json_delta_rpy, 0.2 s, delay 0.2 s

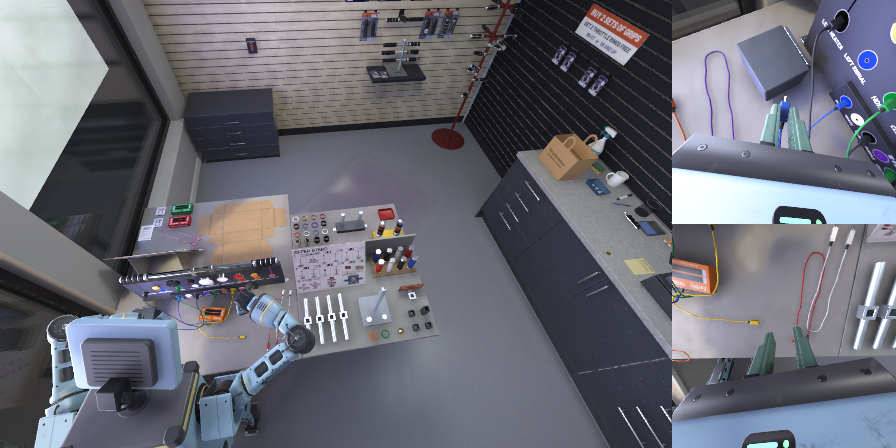R 411 -314 247, 7 2 -100, 20 -98 -1, 26. L 459 192 147, 40 47 -79, 75 -66 -1, 12. Base. Camera -70 -601 1642, 56 -11 -82, -15 -99 3

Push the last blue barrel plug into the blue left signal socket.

{"left": {"position": {"x": 35.6, "y": 4.4, "z": -0.8}, "rotation": {"roll": 0.0, "pitch": 0.3, "yaw": -16.5}, "grip": 0.00}}
